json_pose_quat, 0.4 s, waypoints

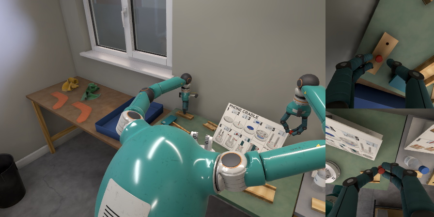R 530 -339 243, 1 0 -100, 20 -98 0, 7, tips 0 -12 145, 12 12 146, -12 12 147. L 668 298 51, 0 0 -100, -89 -46 0, 31, tips 0 24 146, 12 -24 147, -12 -23 146. Base. Camera -442 -361 855, 68 52 -52, 60 -80 -2
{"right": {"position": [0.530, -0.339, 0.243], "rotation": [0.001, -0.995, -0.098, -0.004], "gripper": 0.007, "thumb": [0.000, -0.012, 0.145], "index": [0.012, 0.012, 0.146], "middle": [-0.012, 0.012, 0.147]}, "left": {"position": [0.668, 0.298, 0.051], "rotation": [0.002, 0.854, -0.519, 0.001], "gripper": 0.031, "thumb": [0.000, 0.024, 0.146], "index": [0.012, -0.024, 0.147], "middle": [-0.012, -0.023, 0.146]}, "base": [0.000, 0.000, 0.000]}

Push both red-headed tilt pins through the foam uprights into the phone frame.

{"right": {"gripper": 0.000, "thumb": [0.000, 0.003, 0.139], "index": [0.012, 0.001, 0.142], "middle": [-0.012, 0.000, 0.142]}, "left": {"position": [0.668, 0.297, 0.039], "rotation": [0.002, 0.854, -0.519, 0.002]}}
